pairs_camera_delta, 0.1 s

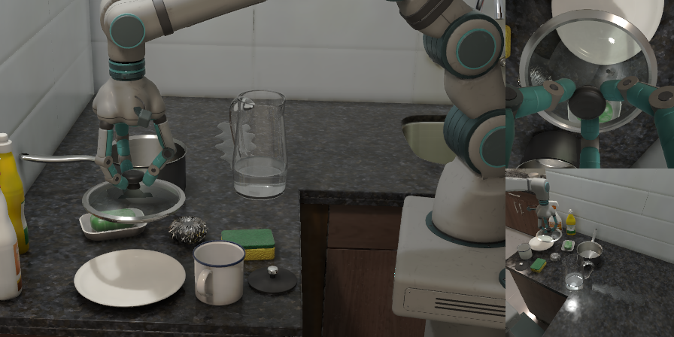R -210 12 1463, -2 92 40, -99 -7 12, 33, tips 0 -28 178, 20 11 178, -24 14 178. Camera 763, 2 -92 -39

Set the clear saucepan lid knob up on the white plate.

position x=+2 y=+37 z=-36 rotation rx=-0.1 ry=+6.4 rz=+2.8 grip=-15 thumb thumb_x=+0 thumb_y=+13 thumb_z=-6 index index_x=-16 index_y=-9 index_z=-9 middle middle_x=+17 middle_y=-10 middle_z=-9
